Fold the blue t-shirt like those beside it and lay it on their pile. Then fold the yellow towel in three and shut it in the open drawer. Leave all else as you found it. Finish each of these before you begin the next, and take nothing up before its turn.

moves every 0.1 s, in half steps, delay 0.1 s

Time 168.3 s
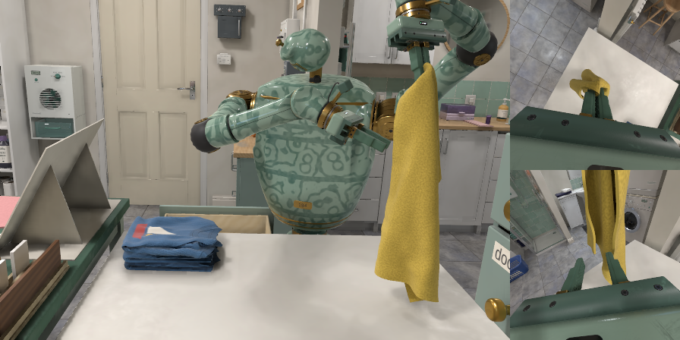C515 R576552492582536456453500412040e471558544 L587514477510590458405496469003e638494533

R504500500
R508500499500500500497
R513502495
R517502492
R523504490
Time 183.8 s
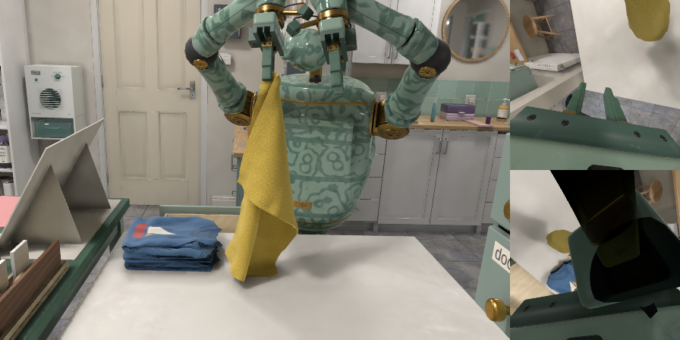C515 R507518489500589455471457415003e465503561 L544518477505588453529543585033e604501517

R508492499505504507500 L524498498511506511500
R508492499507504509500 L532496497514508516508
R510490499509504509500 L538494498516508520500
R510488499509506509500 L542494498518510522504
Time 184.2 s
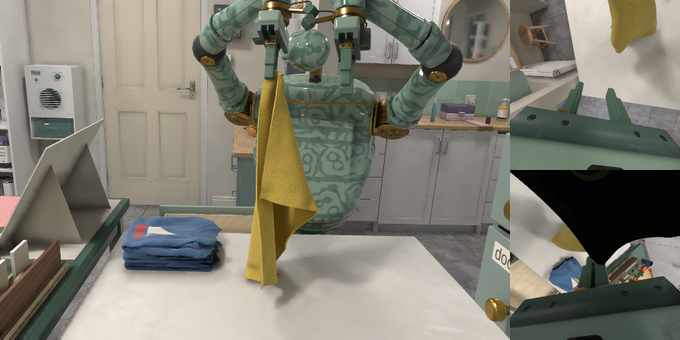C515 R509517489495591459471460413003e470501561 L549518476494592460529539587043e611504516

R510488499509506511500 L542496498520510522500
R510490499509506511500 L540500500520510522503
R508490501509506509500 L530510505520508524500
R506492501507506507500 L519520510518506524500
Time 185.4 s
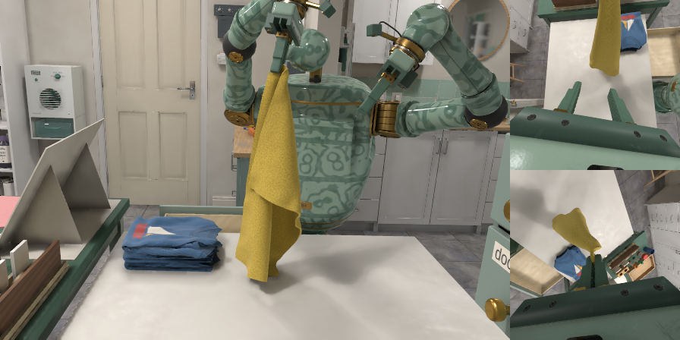C515 R511514488481594471470466411003e491498559 L558531481441581491515521596050e639530511

L494536516513496528500
R500496502502502504500 L492536515513496528500
L492536515515496528500
L494534516515496530500
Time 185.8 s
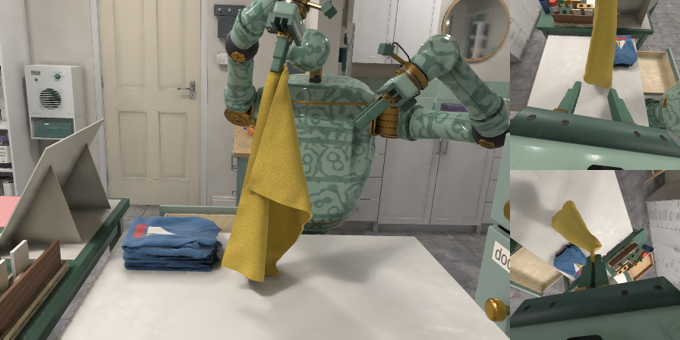C515 R511514488478593471470466411003e492498559 L556539484426567496508514599050e648542513

R500498502502500502500 L496534516513494529500
R500496502502502504500 L494534516513494528500
R500496502 L495530514513496526500
L497526512512498523500
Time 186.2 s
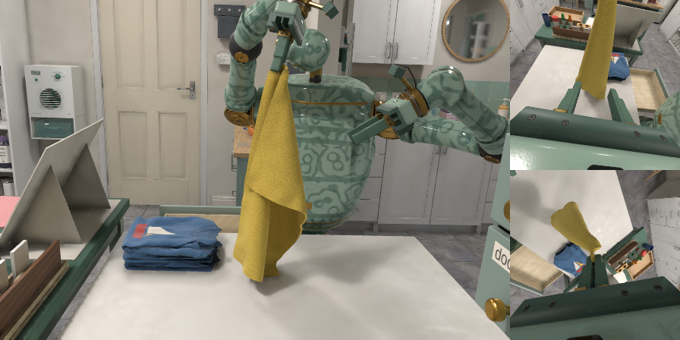C515 R511513488476593472470466411003e495498559 L555546487414551499502506600050e656553519

R498498502500500502500 L497520510508498517500
L497514506505498513500
L500508504503498506500
hold
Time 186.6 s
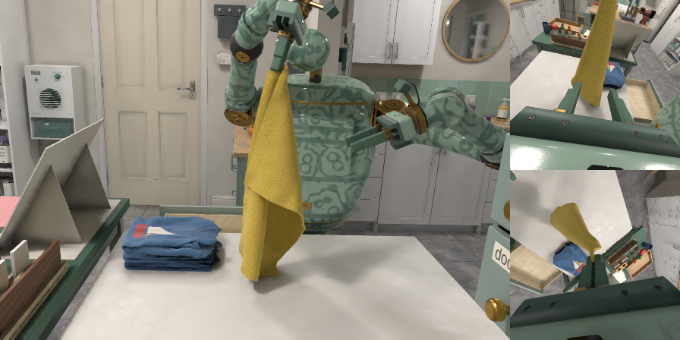C515 R511513488475593472470465411003e496498559 L555550488409541500500501600050e660558523

hold
hold
hold
hold
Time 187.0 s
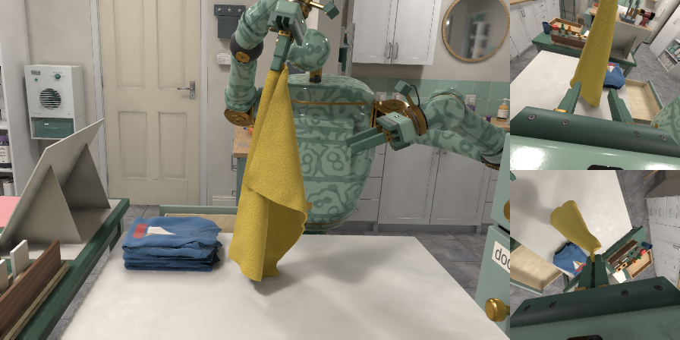C515 R511513488475593472470465411003e496498559 L555550488409541500500500600050e660558524

R500500500
hold
hold
hold
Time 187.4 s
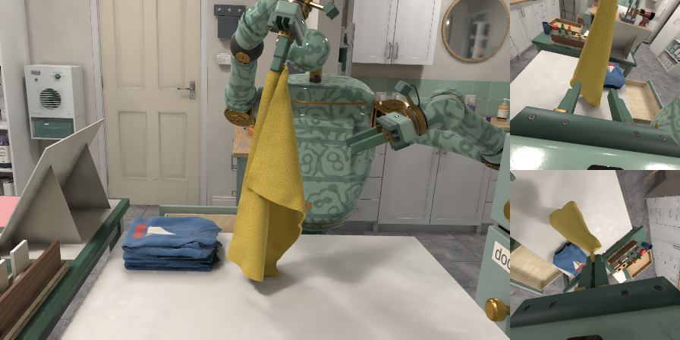C515 R511513488475593472470466411003e496498559 L555550488409541500500500600050e660558524

hold
hold
hold
hold
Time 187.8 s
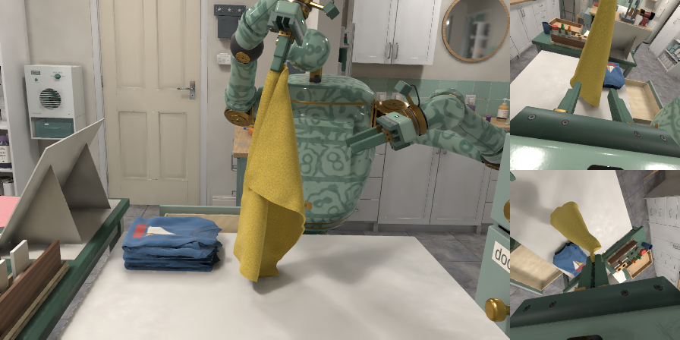C515 R511513488475593472470466411003e496498559 L555550488409541500500500600050e660558524

hold
hold
hold
hold
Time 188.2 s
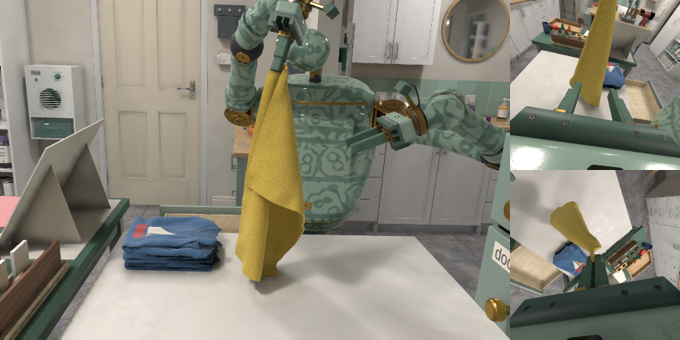C515 R511513488475593472470465411003e496498559 L555550488409541500500500600050e660558524

hold
hold
hold
hold
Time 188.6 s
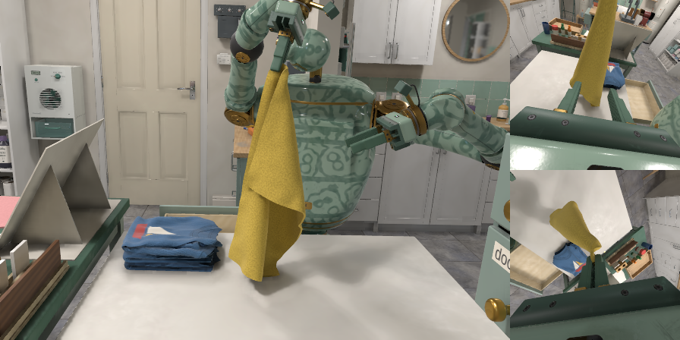C515 R511513488475593472470465411003e496498559 L555550488409541500500500600050e660558524

hold
hold
hold
hold
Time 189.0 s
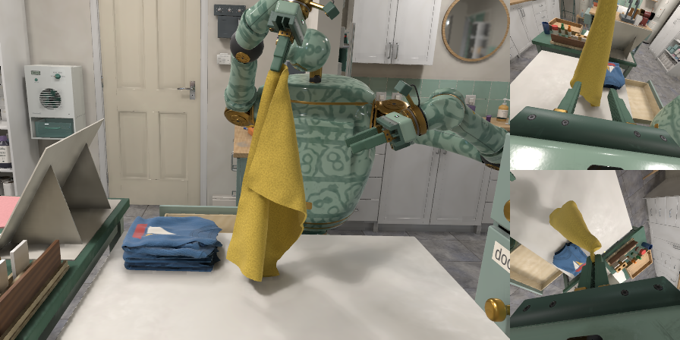C515 R511513488475593472470466411003e496498559 L555550488409541500500500600050e660558524

hold
hold
hold
hold
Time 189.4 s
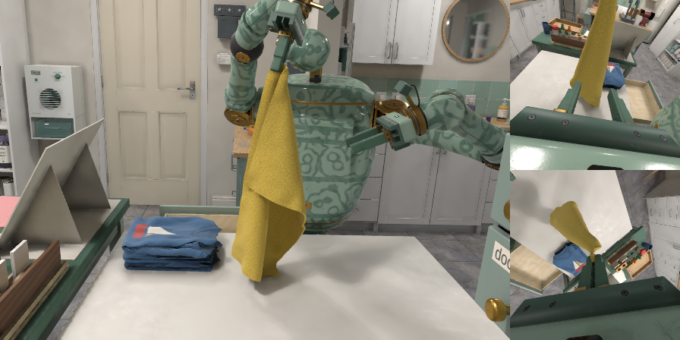C515 R511513488475593472470466411003e496498559 L555550488409541500500500600050e660558524

hold
hold
hold
hold
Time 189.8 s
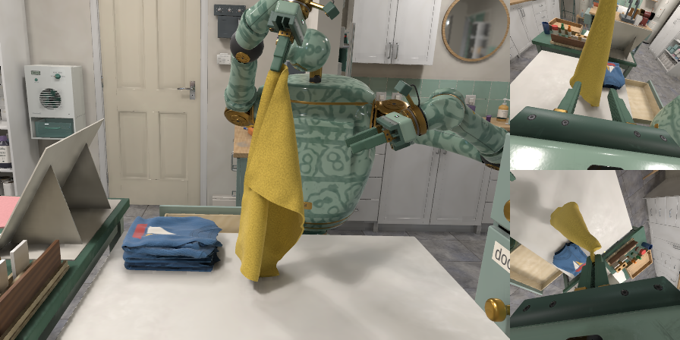C515 R511513488475593472470466411003e496498559 L555550488409541500500500600050e660558524

hold
hold
hold
hold
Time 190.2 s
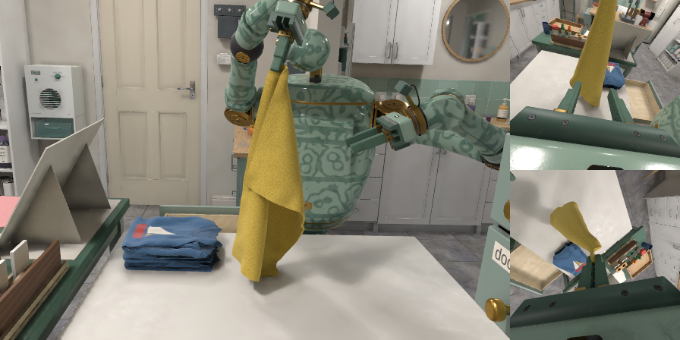C515 R511513488475593472470466411003e496498559 L555550488409541500500500600050e660558524

hold
hold
hold
hold
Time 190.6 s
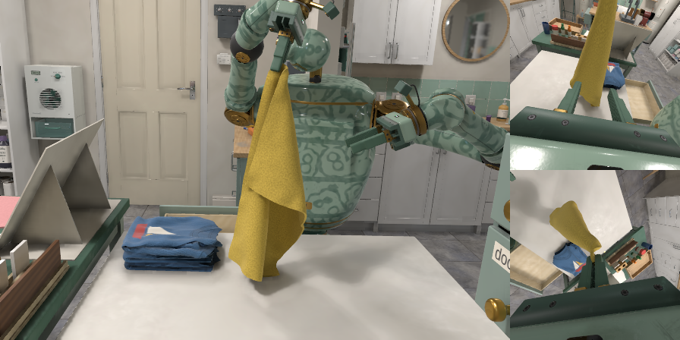C515 R511513488475593472470466411003e496498559 L555550488409541500500500600050e660558524

hold
hold
hold
hold
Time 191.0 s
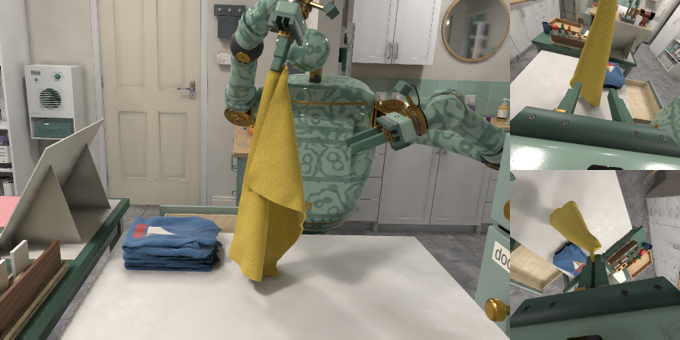C515 R511513488475593472470466411003e496498559 L555550488409541500500500600050e660558524

hold
hold
hold
hold
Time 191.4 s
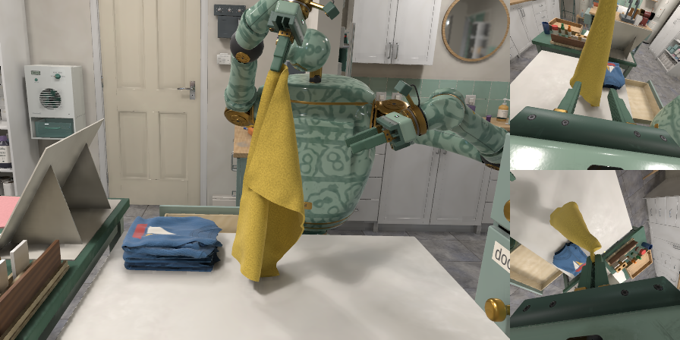C515 R511513488475593472470466411003e496498559 L555550488409541500500500600050e660558524

hold
hold
hold
hold
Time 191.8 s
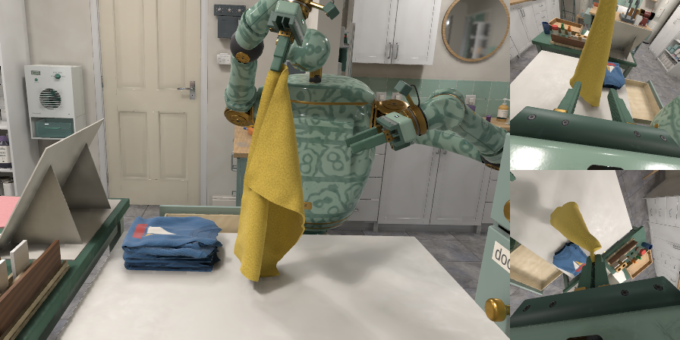C515 R511513488475593472470466411003e496498559 L555550488409541500500500600050e660558524

hold
R500500502500504498500
R502500504498508498500
R502498504496512496500
R501498506495516493500
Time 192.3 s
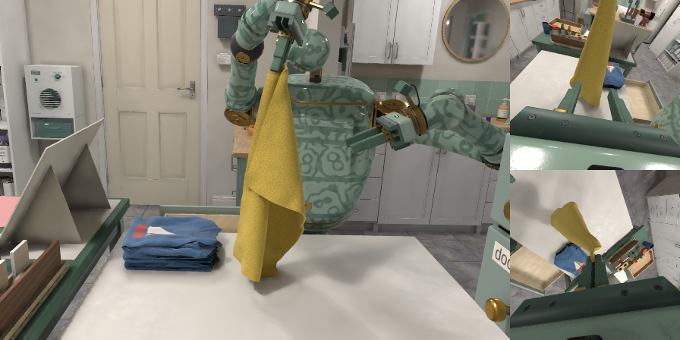C515 R511514488476593473467465412003e496498559 L555550488409541500500500600050e660558524

R501500506495520489500
R501500506493522489500
R499498506493524489500
R499498506493524489500
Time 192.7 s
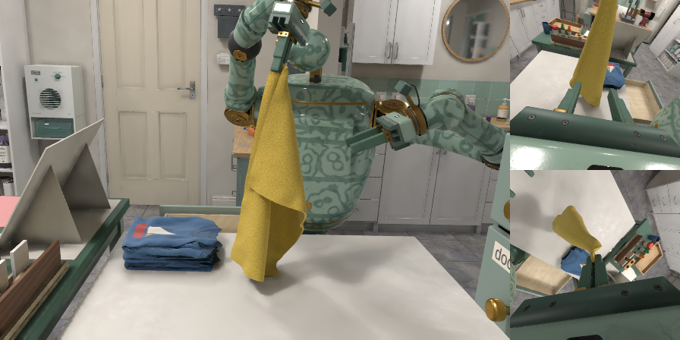C515 R512514489477593472454465419003e494497560 L555550488409541500500500600050e660558524

R501498506493524489500
R501500506491524489500
R501500506491524489500
R501498506493524487500
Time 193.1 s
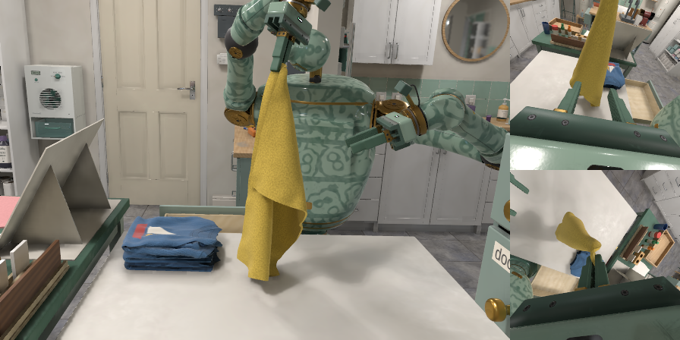C515 R512514490479593471438465430003e491495561 L555550488409541500500500600050e660558524

R501498506493524487500
R501498506493524489500
R501498506493524489500
R501498506495524489500e492502499
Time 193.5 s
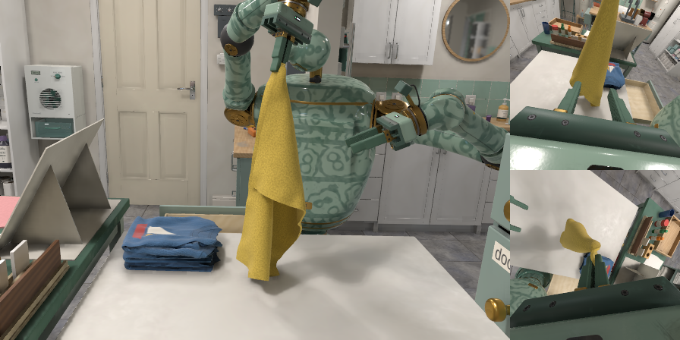C515 R512513491482594470424467444003e489494563 L555550488409541500500500600050e660558524

R502500504493524489500
R502500504493524489500
R501498506493524489500
R501498506493524489500
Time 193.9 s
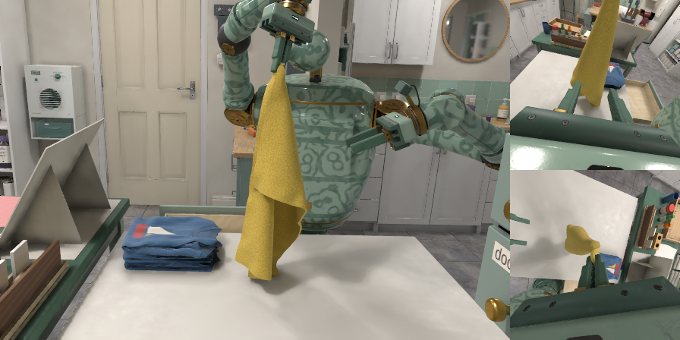C515 R512514491483594469413471460003e487493563 L555550488409541500500500600050e660558524

R502498504495524489500e492504499
R502498504495524489500
R502500504495524489500
R501498506493524489500
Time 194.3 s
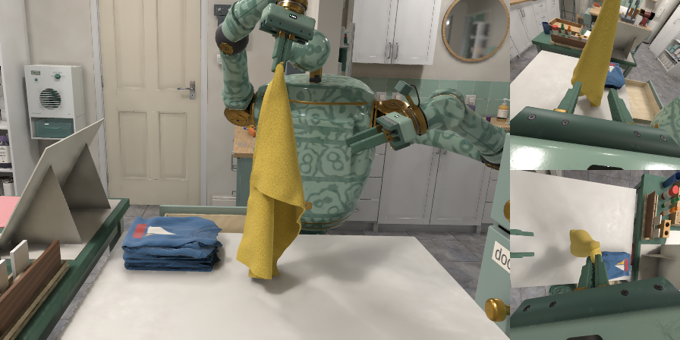C515 R513513492485594469405477477003e485493564 L555550488409541500500500600050e660558524

R501498506495524487500e490500503
R501498506495524487500
R502500504495524489500
R502498504495524489500e492500503
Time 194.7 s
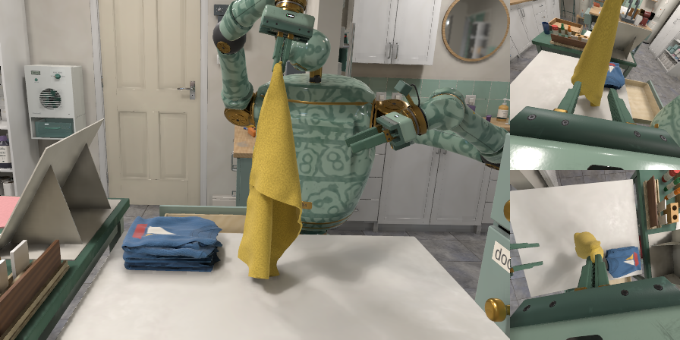C515 R513513493487594468401485495003e483492565 L555550488409541500500500600050e660558524

R501498506495524487500
R501498506495524487500
R502500504495524489500e490504499
R502498504495524489500
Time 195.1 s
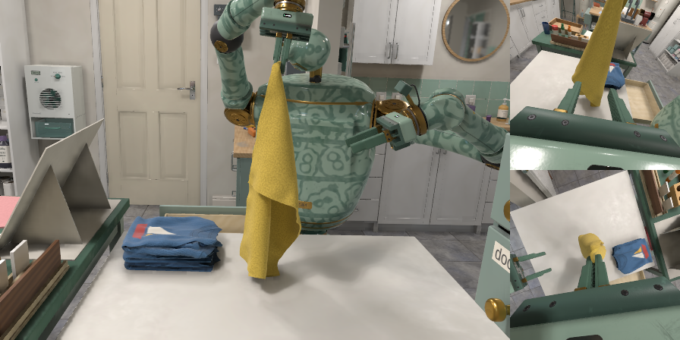C515 R513513494489594467401493513003e482492566 L555550488409541500500500600050e660558524

R502498504495524487500
R501498506495524487500e492500503
R501500506497524488500
R502500504497524488500
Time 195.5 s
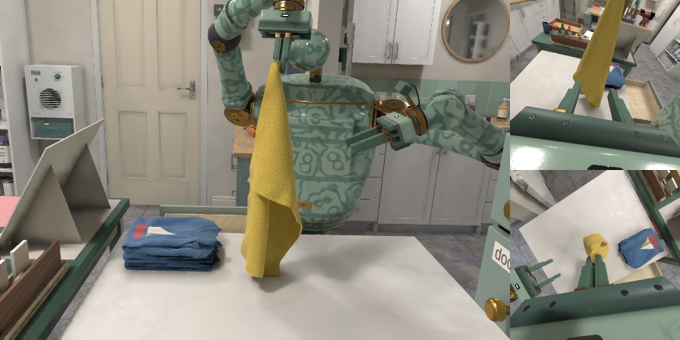C515 R514513495491594466405502530003e480492566 L555550488409541500500500600050e660558524

R502498504497524490500
R501498506495524489500e492500503
R501498506495524487500
R501498506497524488500e488506497
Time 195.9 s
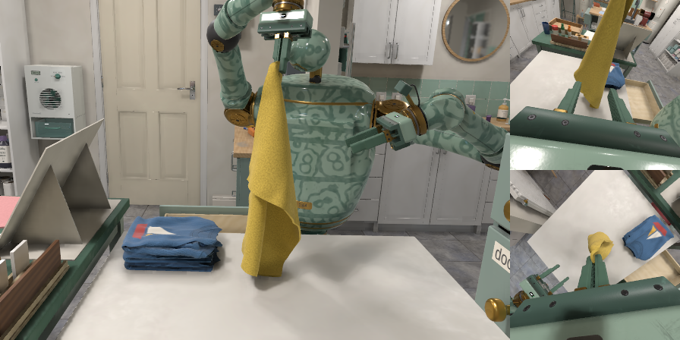C515 R514513495492594466412510546003e479492567 L555550488409541500500500600050e660558523

R501498506497524488500
R503498506497524488500
R502500504497524488500
R502498504499524488500
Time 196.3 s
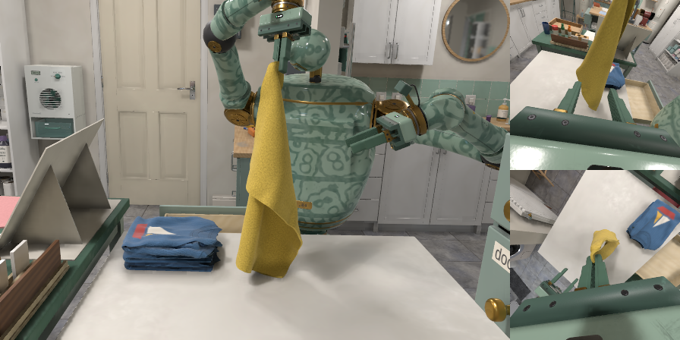C515 R514513496495594465423518561003e477492567 L555550488409541500500500600050e660558524

R502498504499524488500e496502502
R501498506497524488500
R501500506497524488500
R501498506497524490500e494500503
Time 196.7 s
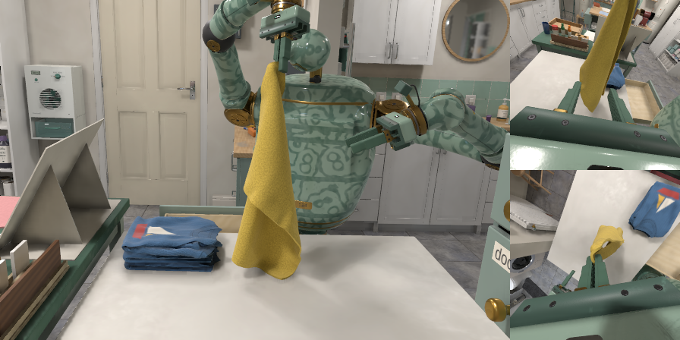C515 R515513497497594466436525573003e476492567 L555550488409541500500500600050e660558524

R502498504499522490500
R502498504499518490500
R502498504499514492500
R500498504498510496500
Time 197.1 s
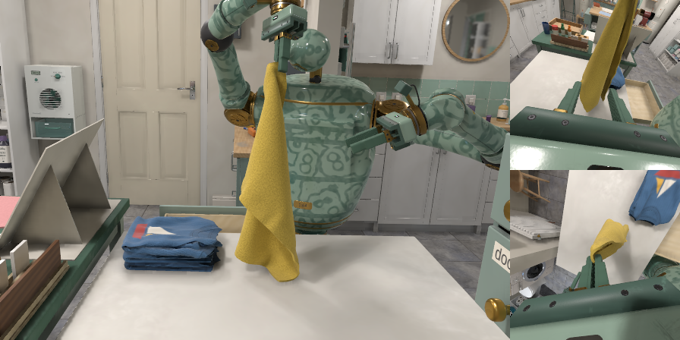C515 R515513498499594465451529582003e475491568 L555550488409541500500500600050e660558523

hold
hold
hold
hold
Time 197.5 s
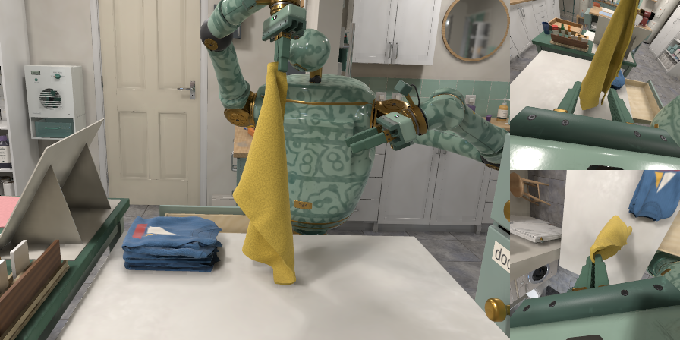C515 R515513498499594465455531584003e475491569 L555550488409541500500500600050e660558523

hold
hold
hold
hold
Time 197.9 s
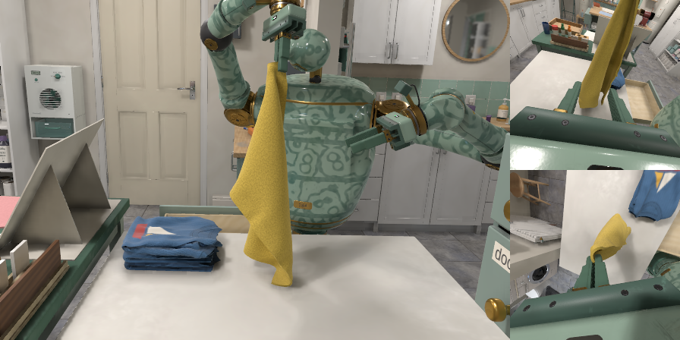C515 R515513498499594465455531584003e475491569 L555550488409541500500500600050e660558523

hold
hold
hold
hold
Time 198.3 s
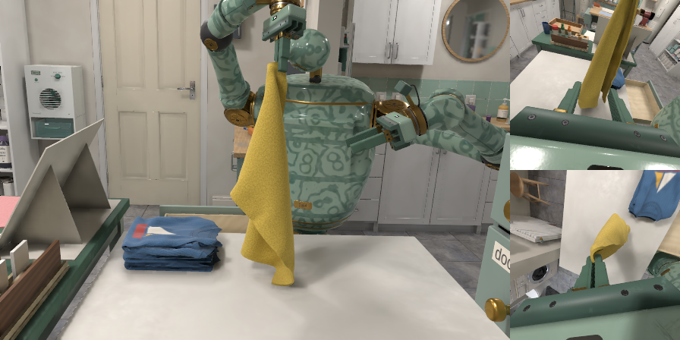C515 R515513498499594465455531584003e475491569 L555550488409541500500500600050e660558523

hold
hold
hold
hold
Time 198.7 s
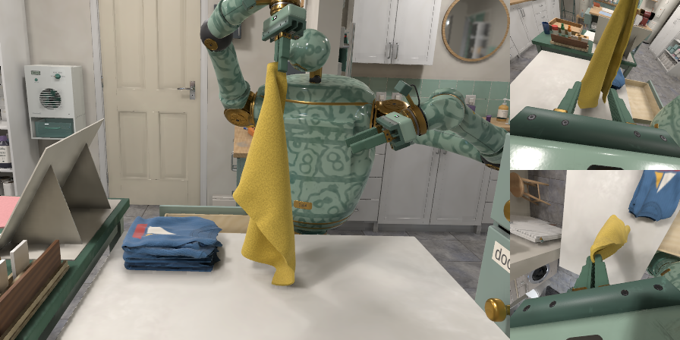C515 R515513498499594465455531584003e475491569 L555550488409541500500500600050e660558523

hold
hold
hold
hold
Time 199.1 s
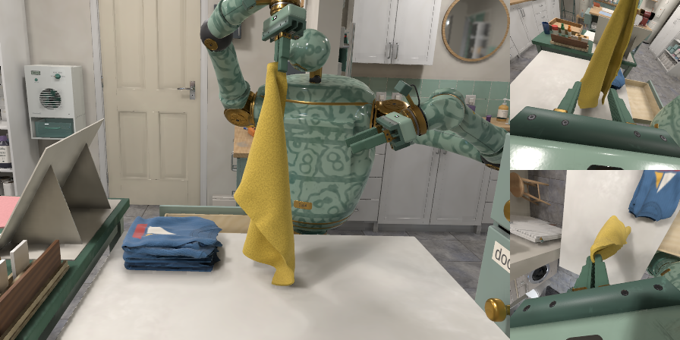C515 R515513498499594465455531584003e475491569 L555550488409541500500500600050e660558523

hold
hold
hold
hold
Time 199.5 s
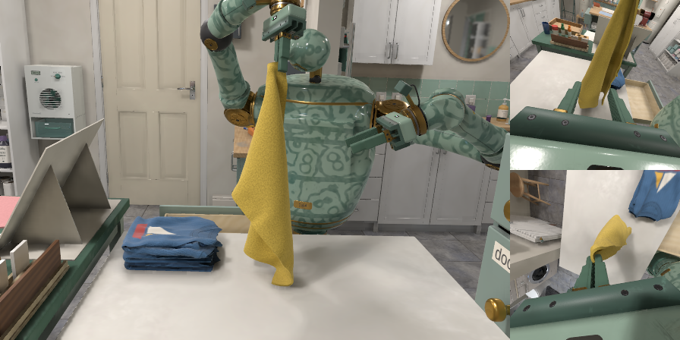C515 R515513498499594465455531584003e475491569 L555550488409541500500500600050e660558523

hold
hold
hold
hold
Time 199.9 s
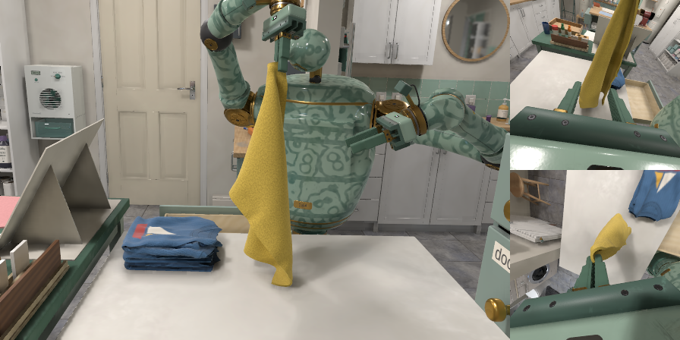C515 R515513498499594465455531584003e475491569 L555550488409541500500500600050e660558523

hold
hold
hold
hold
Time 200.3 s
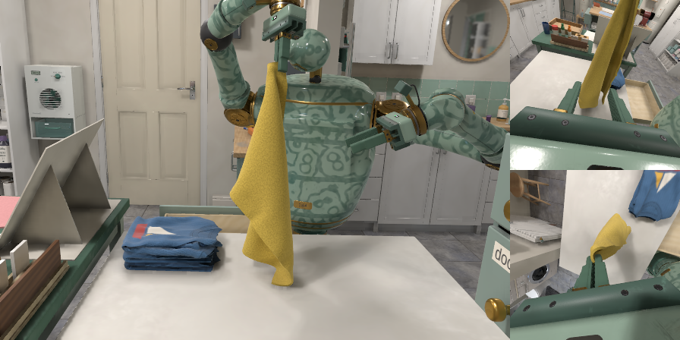C515 R515513498499594465455531584003e475491569 L555550488409541500500500600050e660558523

hold
hold
hold
hold
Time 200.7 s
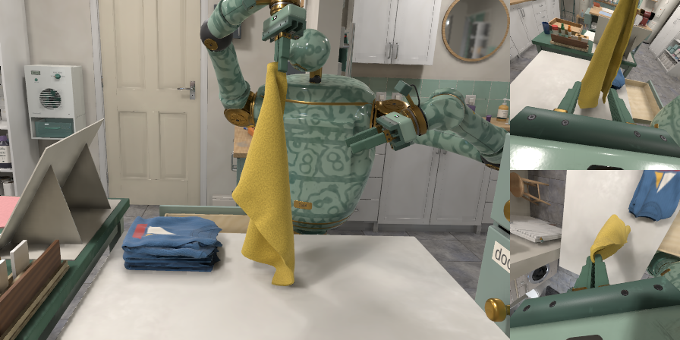C515 R515513498499594465455531584003e475491569 L555550488409541500500500600050e660558523

hold
hold
hold
hold
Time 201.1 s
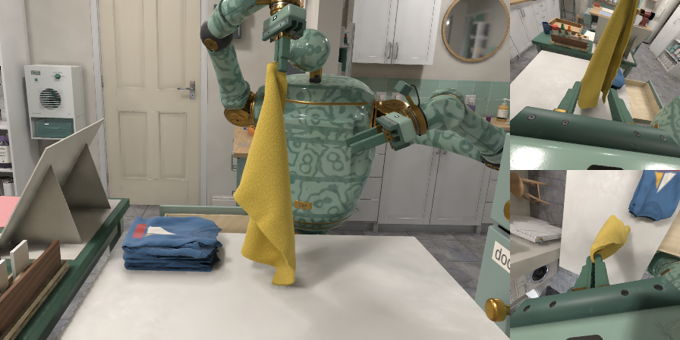C515 R515513498499594465455531584003e475491569 L555550488409541500500500600050e660558523

hold
hold
hold
hold
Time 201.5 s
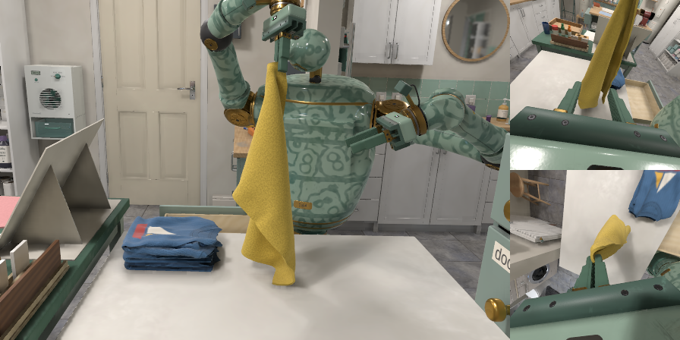C515 R515513498499594465455531584003e475491569 L555550488409541500500500600050e660558523

hold
hold
hold
hold
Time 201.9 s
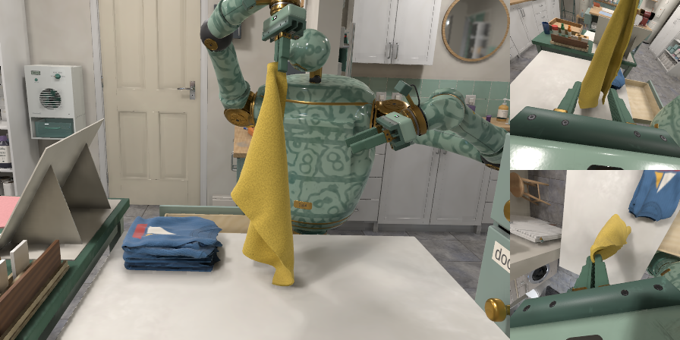C515 R515513498499594465455531584003e475491569 L555550488409541500500500600050e660558523

hold
hold
hold
hold
hold
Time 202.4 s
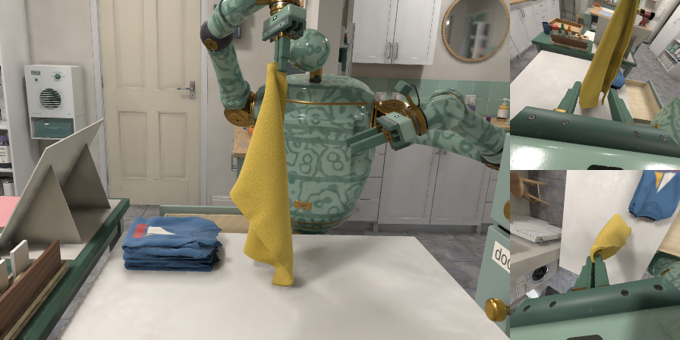C515 R515513498499594465455531584003e475491569 L555550488409541500500500600050e660558523

hold
hold
hold
hold
